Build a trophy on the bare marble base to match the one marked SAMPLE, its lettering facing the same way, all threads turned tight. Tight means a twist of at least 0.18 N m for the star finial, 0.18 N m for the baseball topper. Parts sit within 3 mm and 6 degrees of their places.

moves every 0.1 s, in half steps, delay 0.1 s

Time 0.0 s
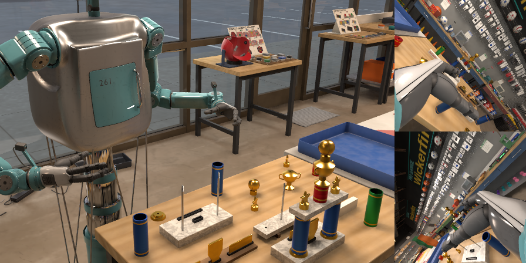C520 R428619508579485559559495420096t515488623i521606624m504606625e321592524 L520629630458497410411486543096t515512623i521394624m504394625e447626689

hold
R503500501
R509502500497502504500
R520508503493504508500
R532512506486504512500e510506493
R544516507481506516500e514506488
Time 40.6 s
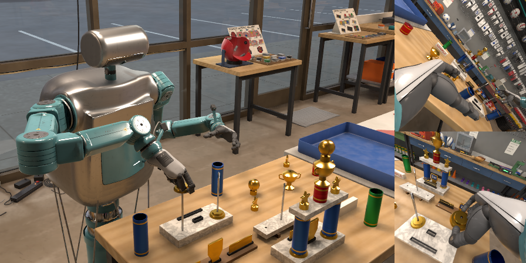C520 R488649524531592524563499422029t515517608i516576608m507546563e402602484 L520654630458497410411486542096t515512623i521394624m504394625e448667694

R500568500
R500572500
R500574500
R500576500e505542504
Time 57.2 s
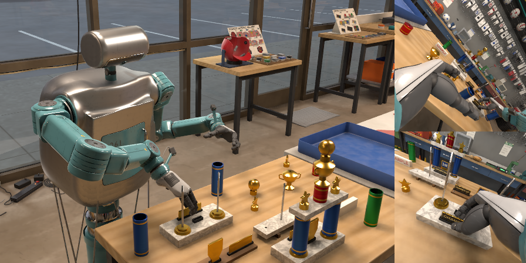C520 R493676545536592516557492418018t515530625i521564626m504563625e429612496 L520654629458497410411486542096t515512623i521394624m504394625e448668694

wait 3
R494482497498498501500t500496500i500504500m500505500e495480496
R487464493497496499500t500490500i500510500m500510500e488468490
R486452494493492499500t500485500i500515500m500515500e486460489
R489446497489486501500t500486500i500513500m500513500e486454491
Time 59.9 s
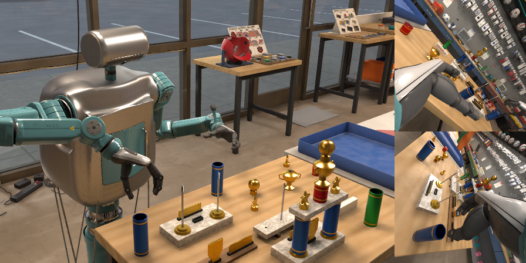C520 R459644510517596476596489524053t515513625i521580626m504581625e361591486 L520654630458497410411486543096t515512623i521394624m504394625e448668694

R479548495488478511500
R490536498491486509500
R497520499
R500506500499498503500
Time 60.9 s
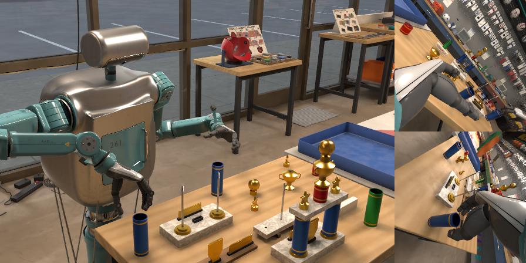C520 R453655508513595470591500541053t515513625i521580626m504581625e359597486 L520654629458497410411486542096t515512623i521394624m504394625e448668694

R527524504
R526536498
R516544492
R506538490
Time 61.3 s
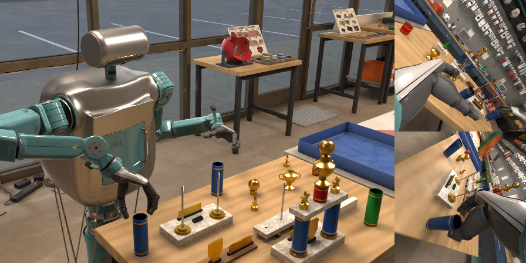C520 R457659509513595470591501541053t515513625i521580626m504581625e365596484 L520654630458497410411486542096t515512623i521394624m504394625e448668694

R503526492
R502514495
hold
R500500500
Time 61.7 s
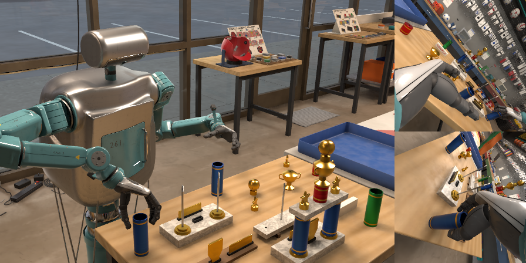C520 R458665507513595470591500541053t515513625i521580626m504581625e367598484 L520654629458497410411486542096t515512623i521394624m504394625e448668694

hold
Rt501504500i500497500m500497500
Rt501506500i500494500m500495500
Rm500495500
Rt500505500i500493500m500495500
Rt500504500i500493500m500495500
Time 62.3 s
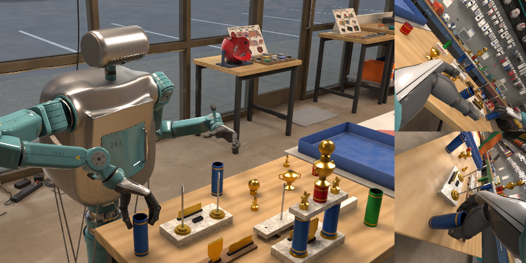C520 R458665507513595470591500541044t515517625i521576626m504576625e367598484 L520654629458497410411486542096t515512623i521394624m504394625e448668694

Rt500504500i500493500m500495500
Rt500499500i500498499m500495500
Rm500495500
Rt500503499i500495499m500499500
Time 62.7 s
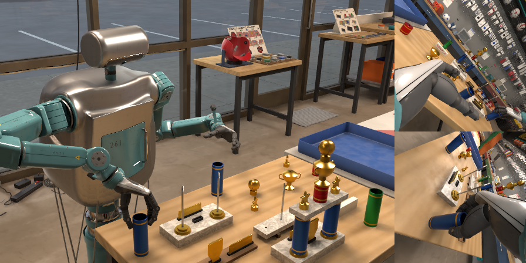C520 R458665507513595470591500541038t515518625i521571626m504571626e367598484 L520654630458497410411486542096t515512623i521394624m504394625e448668694

Rt501515497i500490498m500498499
Rt501523495i500485497m500496498
hold
Rt502521495i499485496m500494498
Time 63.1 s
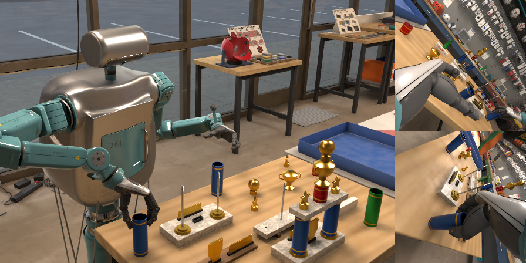C520 R458665507513595470591500541035t515519624i522569626m504570625e367598484 L520654629458497410411486542096t515512623i521394624m504394625e448668694

Rt502521495
Rt502522495i499484496
hold
Rt503523495m500493498
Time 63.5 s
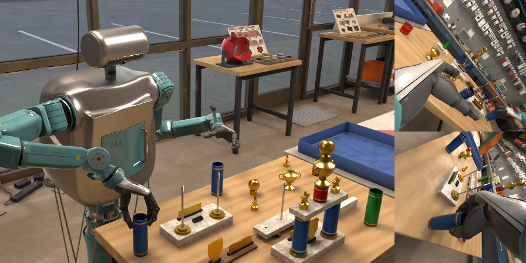C520 R458665507513595470591500541035t515520624i522569626m504570625e367598484 L520654629458497410411486542096t515512623i521394624m504394625e448668694

R500496500i498483495
R500482500t503524494
R501460502
R506434503t502525494i500482495
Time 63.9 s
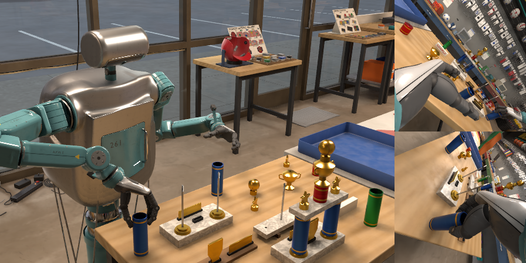C520 R458664507513595470591500541034t515520624i521569626m504569625e366598484 L520654629458497410411486542096t515512623i521394624m504394625e448668694

R513416507t502526493m501493497
R525408514500502500500
R535408520i498481494
R545410526501500497500t502527492i498481494
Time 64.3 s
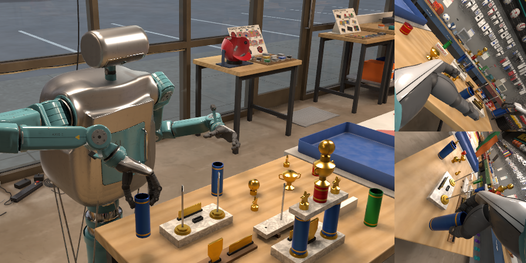C520 R461647509513594470592500540034t515520624i522569626m504569625e367591485 L520654629458497410411486543096t515512623i521394624m504394625e448668694

R550414528m500492497e553440511
R553416529
R554416531
R552416532502500499500 L500500500
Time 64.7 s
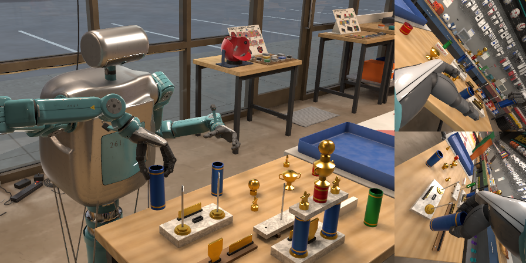C520 R471628514514594470592499540034t515520624i521569626m504569625e378579487 L520654629458497410411486542096t515512623i521394624m504394625e448667694

R551420530
R548436527e549460524
R544460524e543468523
R532498517e531484513
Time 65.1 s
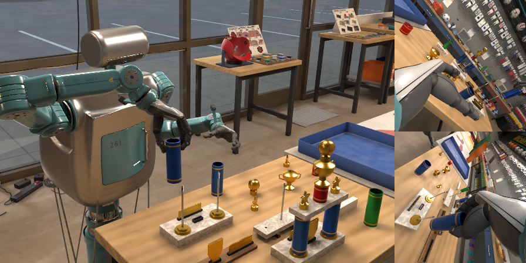C520 R482612521514595471592499540034t515520624i521569626m504569625e390569492 L520654629458497410411486542096t515512623i521394624m504394625e448668694

R520536512
R509572504
R504592500
R500602500
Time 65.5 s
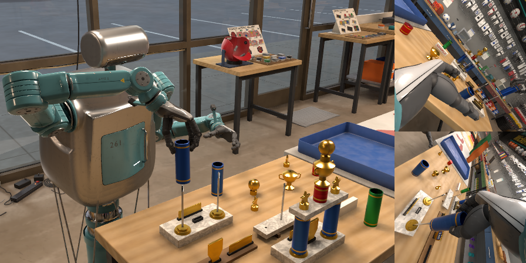C520 R487618524514595471592499540034t515520624i521569626m504569625e396569492 L520654630458497410411486543096t515512623i521394624m504394625e448668694

R498602501e517538485
R500600500e518536486
R500594500e520540487
R500574500e516540487
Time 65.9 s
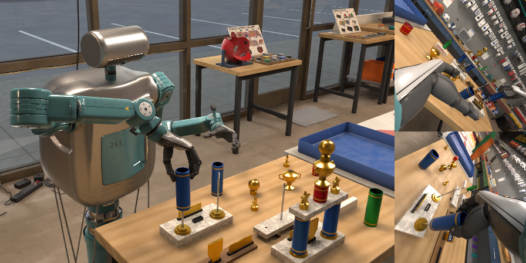C520 R487640524514595471592498540034t515520624i521569626m504569625e400577489 L520654629458497410411486542096t515512623i521394624m504394625e448668694

R498550501e512530492
R498526501e504516495
R500508500e502504499
hold
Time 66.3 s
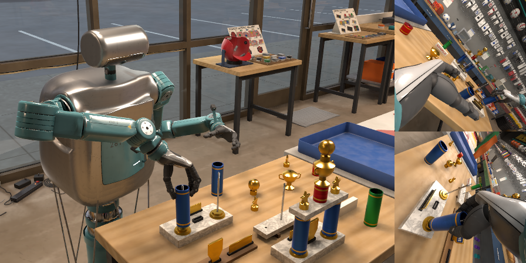C520 R487652524514595471592498540034t515520624i521569626m504569625e402584487 L520654629458497410411486543096t515512623i521394624m504394625e448668694

hold
hold
hold
hold
R499504498506500503500
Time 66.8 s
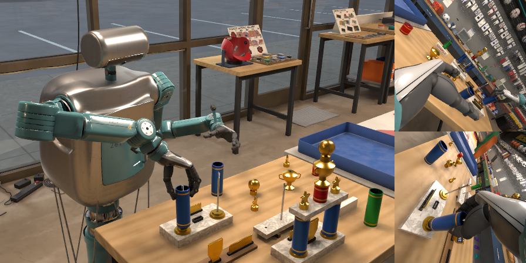C520 R487652524514595471592498540034t515520624i521569626m504569625e402584487 L520654629458497410411486543096t515512623i521394624m504394625e448668694

R501508497512500505500
hold
R500502500503500501500
R500500500
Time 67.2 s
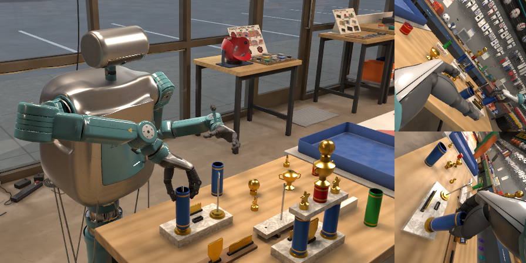C520 R487653524512596476592498540034t515520624i521569626m504569625e402584487 L520654629458497410411486542096t515512623i521394624m504394625e448668694

hold
hold
R500504500
R500508500
R500510500
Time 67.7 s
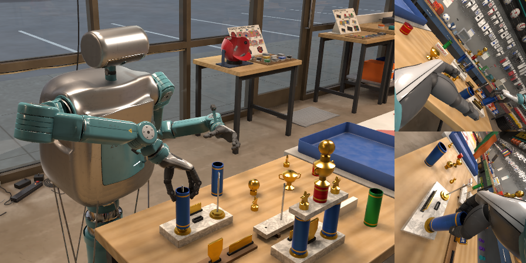C520 R487653524512596476592498540034t515520624i521569626m504569625e402585487 L520654629458497410411486542096t515512623i521394624m504394625e448668694

R500510500
R500510500
R500508500
R500504500
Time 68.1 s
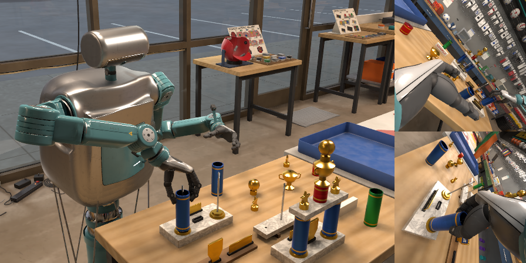C520 R487656524512596476592498540034t515520624i521569626m504569625e403586487 L520654629458497410411486542096t515512623i521394624m504394625e448668694

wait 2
Rt501514498i499490498m501496499
Rt501500500i500499500m500499500
Rt500499500i500501500m500501500
Rt500499500i500502500m500502500
Rt500499500i500502500m500503500
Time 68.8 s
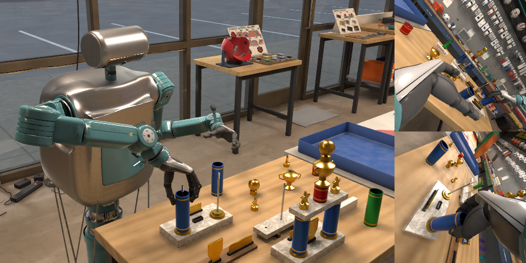C520 R487656524512596476592498540038t515518624i521571626m504570625e403586486 L520654629458497410411486542096t515512623i521394624m504394625e448668694

Rt500498500i500502500m500503500
Rt500493500i500510499m500508500
Rt500495500i500508499
Rt500498500
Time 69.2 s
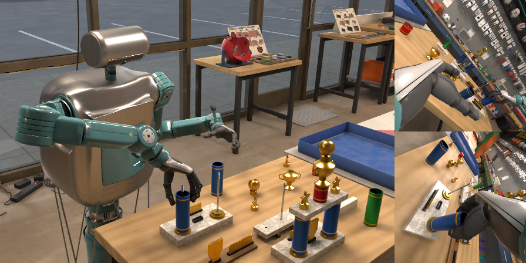C520 R487656524512596476592498540048t515514624i521577626m504577625e403586486 L520654629458497410411486542096t515512623i521394624m504394625e448668694

Ri500501500
hold
hold
R498482505
R494458510
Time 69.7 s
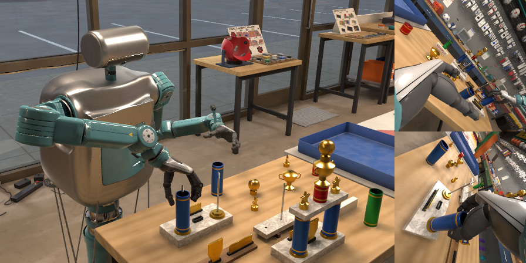C520 R487656524512596476592498540051t515513624i521580625m504580625e403586486 L520654629458497410411486542096t515512623i521394624m504394625e448668694

R490432512500504500500e487454514
R485416510500510500500
R476412488500516500500
R466420461499520503500
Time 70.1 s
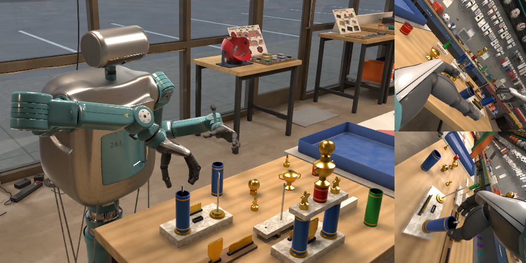C520 R485641526511596476593498536051t515514624i521580625m504580625e399578489 L520654630458497410411486542096t515512623i521394624m504394625e448668694

R460438435499522503500
R456452419498522501500e426498496
R454460411498522501500e427504497
R454462411498524501500
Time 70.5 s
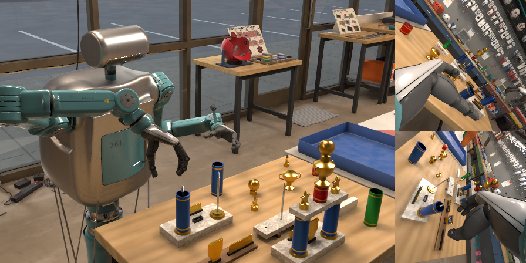C520 R476628511507596474598499520051t515514624i521580625m504580625e385575488 L520654629458497410411486542096t515512623i521394624m504394625e448668694

R454464411498524501500
R457468412496522500500
R462490423496520500500
R469516440498518501500e469516500
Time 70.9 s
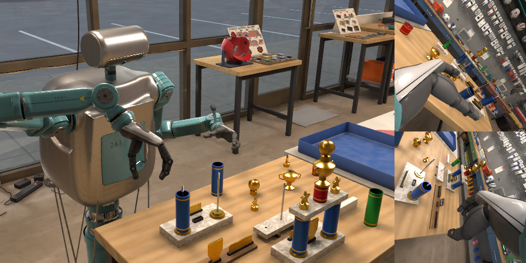C520 R466621492502596471600499503051t515514624i521580625m504580625e372579488 L520654629458497410411486542096t515512623i521394624m504394625e448668694

R481534463498514501500e481516498
R491538482497510499500e494516497
R497526495
R500510500498502501500
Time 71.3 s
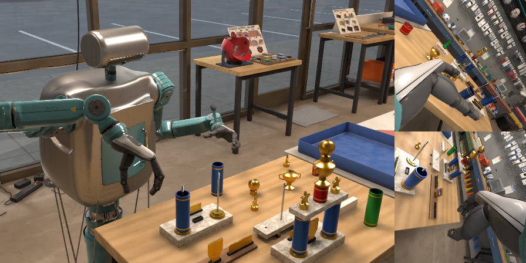C520 R462627484500595470600499494051t515514624i521580625m504580625e367583487 L520654629458497410411486542096t515512623i521394624m504394625e448668694

hold
hold
hold
B500504500
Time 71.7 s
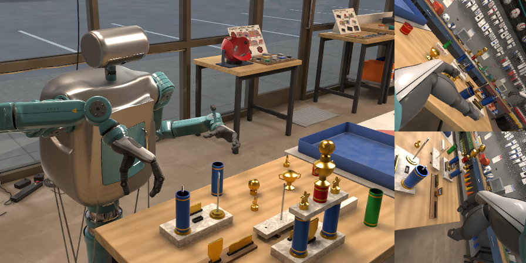C520 R462628485499595470600499494051t515514624i521580625m504580625e367583487 L520654629458497410411486542096t515512623i521394624m504394625e448668694

B501512500
B502521501
B502529502
B502536502
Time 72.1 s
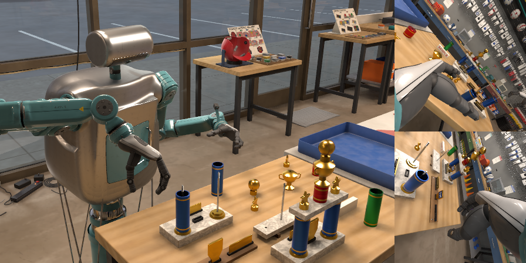C520 R467628489499595470600499494051t515514624i521580625m504580625e371583491 L524653634458497409410486542096t515512623i521394624m504394625e451668697

B503543501
B504549501
B504555502
B504559503
